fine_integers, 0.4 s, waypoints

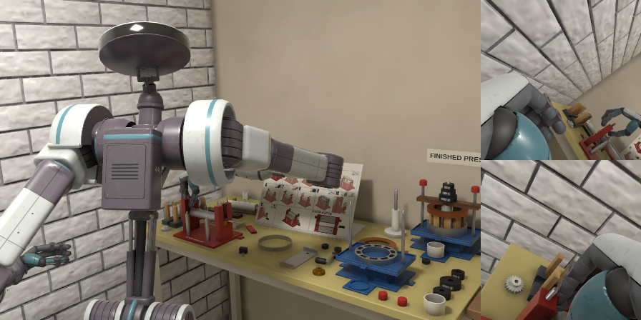R 588 69 131, 5 8 -100, 62 78 10, 32, tips 35 32 150, 29 80 157, 6 89 154. L 135 369 82, 46 -89 -4, -89 -46 -3, 60, tips 21 -18 153, 30 -98 155, 6 -98 154. Base. Camera -1166 -510 675, 96 20 -20, 19 -98 -5
58770,6862,13128,10263,29422,1506,3165,3473,3240,15047,2872,8036,15687,603,8854,15420,13548,36947,8233,15814,-10015,15455,5984,2148,-1788,15343,2972,-9827,15482,595,-9797,15450,0,0,0

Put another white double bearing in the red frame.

58773,6891,13159,10300,29406,1505,3673,1664,2731,15378,2918,8038,15586,608,8889,15443,13563,36953,8215,15816,-10013,15452,5977,2154,-1820,15342,2971,-9847,15484,592,-9787,15450,3,-1,-2
